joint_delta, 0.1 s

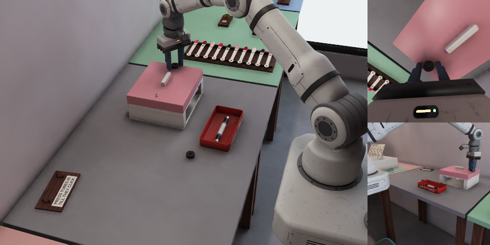R joints 34 56 63 0 60 4, 635 -389 121, 0 0 -100, 62 78 0, 38. Torso joints 535. Base. Camera 119 924 992, 27 -73 -63, -94 -33 -2

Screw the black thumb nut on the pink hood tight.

R500499501500498191500 B500500500
